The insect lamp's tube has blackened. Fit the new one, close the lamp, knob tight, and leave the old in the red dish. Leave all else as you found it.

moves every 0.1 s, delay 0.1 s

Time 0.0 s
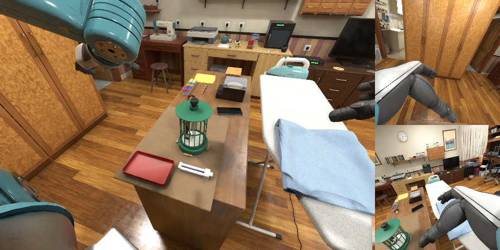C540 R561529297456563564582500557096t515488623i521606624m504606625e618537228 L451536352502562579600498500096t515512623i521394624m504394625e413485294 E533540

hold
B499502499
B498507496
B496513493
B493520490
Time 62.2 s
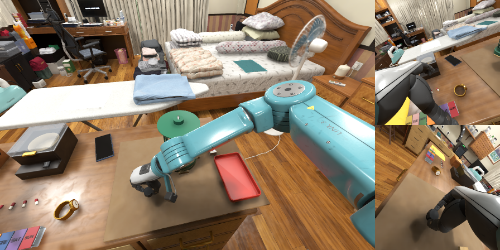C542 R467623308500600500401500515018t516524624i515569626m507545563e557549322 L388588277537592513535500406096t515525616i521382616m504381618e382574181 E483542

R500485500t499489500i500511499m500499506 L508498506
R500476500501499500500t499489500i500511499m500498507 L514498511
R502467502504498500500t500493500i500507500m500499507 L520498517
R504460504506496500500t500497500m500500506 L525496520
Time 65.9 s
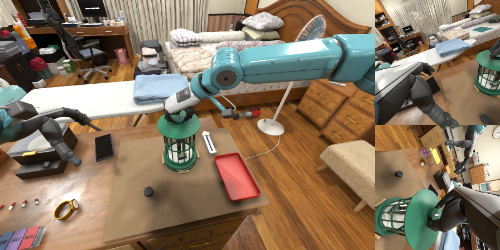C542 R493578345494591541401500486018t515524625i515568626m506543574e588522313 L435569314537592513534500406096t515525616i521382616m504381618e382569245 E483542

Rt500509498i501491497m500500499
R500501500t501516496i502484495m501500497
Rt502521494i503480493
R500499500t502520494m500500497
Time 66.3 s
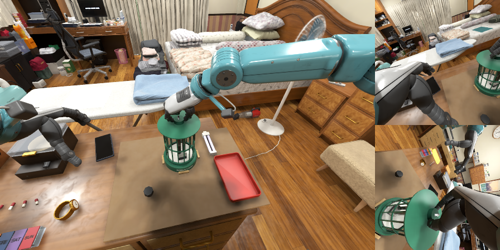C542 R493578345494591542401500486015t515525624i515567625m506544572e588522313 L435569314537592513534500406096t515525616i521382616m504381618e382569245 E483542

R500496500t502520494m500500497
R500491500i502481494m500500497
R500481500m500500497
R501471499501499500500
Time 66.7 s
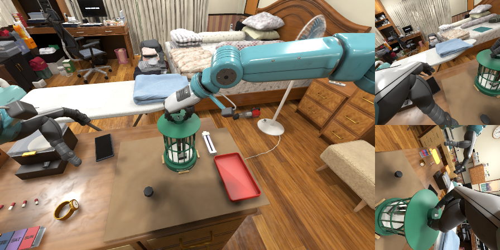C542 R493576345494591541401500486015t515525624i516566625m507544569e588521313 L435569314537592513534500406096t515525616i521382616m504381618e382569245 E483542

R502466493500497500500m500500497
R504468485500495500500e507487492
R508478472500490500500
R512489460500485500500m500500497
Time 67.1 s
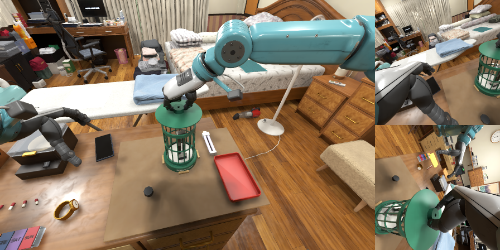C542 R494563341492591542402500481015t515525624i515566625m507544566e591517310 L435569314537592513534500406096t515525616i521382616m504381618e382569245 E483542

R515496452500482500500
R515500449499481500500e520506489 L501500500
R514504450499482500500m500501499 L504500502
R513509455499484500500 L510500505
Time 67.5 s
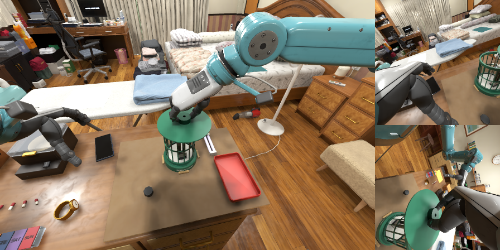C542 R499561321482591538410500457015t515525624i515566625m507544563e600519305 L436569314537592513534500406096t515525616i521382616m504381618e382569246 E483542

R510521466499488499500 L522501512
R507534478499492499500 L534501519
R504546488e503515502 L541501524
R502552494 L545501525
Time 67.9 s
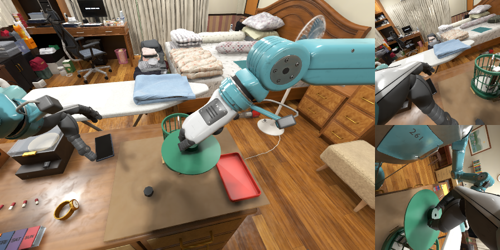C542 R503572308477591535418500443015t515525624i515566625m507545563e604525305 L446570320537592513534500406096t515525616i521382616m504381618e391569257 E483542

R501554495 L547500525
R501555495 L547501525e532488531
R501554496 L544502524e530487526
R501553496 L540503522e530491522
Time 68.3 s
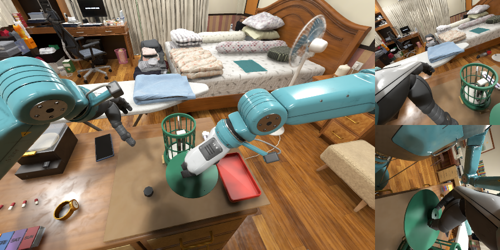C542 R503595306477591534418500443015t515525624i515566625m507545563e602535307 L466570331537592513534499406096t515525616i521382616m504381618e405564271 E483542

R501551496 L535505519e526493517
R501547496 L530506517e519488513
R501536498 L527507515e513482511
R501527498 L526508514e512479511
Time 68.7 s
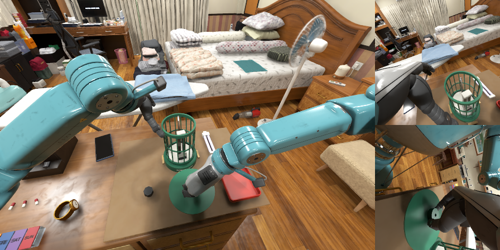C542 R504616304477591534418500443015t515525624i515566625m507545563e599545309 L480573339537592513534500406096t515525616i521382616m504381618e414559277 E483542

R501519499 L526508514e515482510
R501515500 L524507513e518490509
R500510501 L518505509
R499506500 L511504506
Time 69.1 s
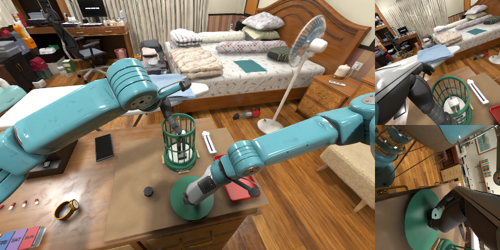C542 R504624304477591534418500443015t515525624i515566625m507545563e598549310 L490576345537592513534500406096t515525616i521382616m504381618e420554281 E483542

R499502500 L505501503
L502500501
hold
hold
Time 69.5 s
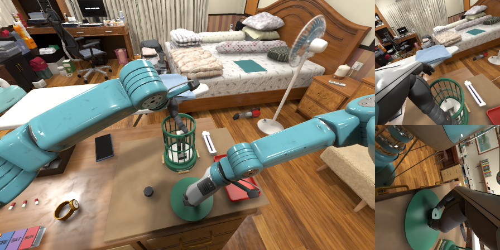C542 R504624304477591534418500443015t515525624i515566625m507545563e598550310 L493576346537592513534500406096t515525616i521382616m504381618e422554282 E483542

Rt501515496i503485496 L500503500t500498501i500503502m500503502
Rt500505499i501495499 L500507500t500495503i500505503m500506503
Rt500499500i500501500 L499513500m500506504
Rt500499500 L499517500i500505503m500505503
R500500501t501499500i500502500 L499517500t500498501i500504503m500504503
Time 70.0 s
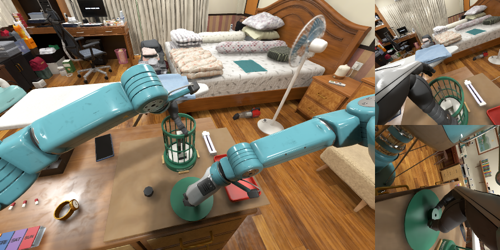C542 R504624304477591534418500443018t514524624i515568625m507545563e598550310 L492580346537592513534500406096t515521618i521386619m504386621e421556281 E483542

R500497501t501498500i500502500 L500514500500501500500t500498501m500505503
R500490500t501495500i500506500m500500502 L500508500t500498501i500505503m500505503
R500483500t500489500i500512500m500499506 L500504500t500498501i500506503m500506502
R500477500 Lt500503498i500502500m500506501
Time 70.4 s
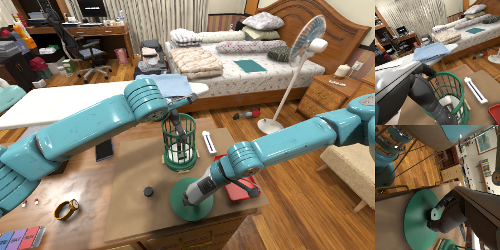C542 R504622304477591534418500443023t515521624i515572625m507545564e599547309 L492585346537592513534500406096t515519619i521389622m504391625e421558280 E483542

R500476500m500500506 Lt500494502i500506502m500502500
R500481500m500500506 Lt499485504i499510503m500503500
R500488500 Lt499478506i499513504m500505501
R500494500 Li499514504m500507501
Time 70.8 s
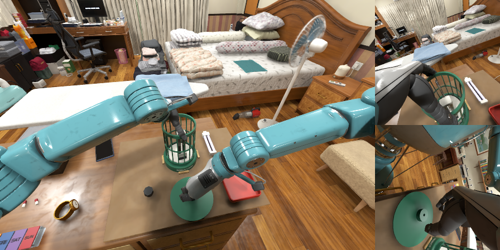C542 R504613304477591534418500443035t515512624i515581625m507544572e601543309 L492585346537592513534500406096t516516620i522390622m504392624e421558280 E483542

Rm500500502 Lt499484503i499516504m500509501
hold
Lt499484503m501509501
L500501500
L500497500
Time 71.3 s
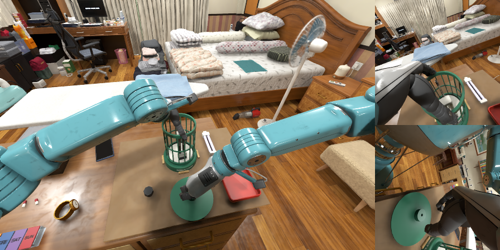C542 R504612304477591534418500443036t515512624i515581625m507544574e601543309 L492585346537592513533500406096t516516621i522390622m504392624e421558280 E483542

L500491500
L501479500
L501466500
L500455500
